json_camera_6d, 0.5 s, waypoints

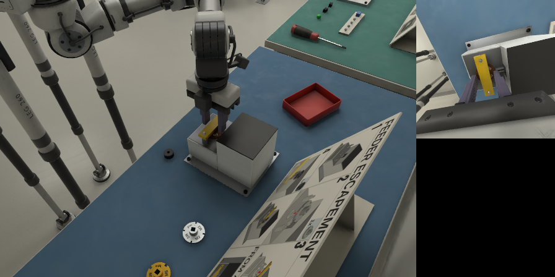R 14 -38 773, 4 65 76, 80 43 -42, 36. Camera 660, -5 -65 -75
{"arm": {"position": [0.014, -0.038, 0.773], "rotation": [0.597, -0.623, 0.505, 0.801, 0.430, -0.417], "gripper": 0.036}}

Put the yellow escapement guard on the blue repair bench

{"arm": {"position": [0.014, -0.040, 0.770], "rotation": [0.596, -0.623, 0.506, 0.802, 0.429, -0.417], "gripper": 0.010}}
